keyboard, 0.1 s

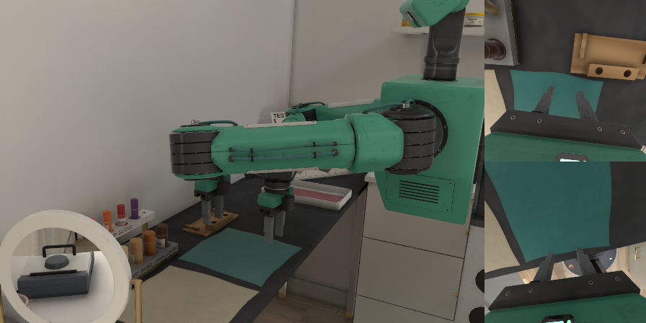R 97 490 1099, -1 100 0, 54 0 84, 46. L -69 492 1214, 1 100 2, 54 -2 84, 46. Base. Camera 567, 1 26 97, 100 -3 0

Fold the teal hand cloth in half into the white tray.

B 0 0 0.4
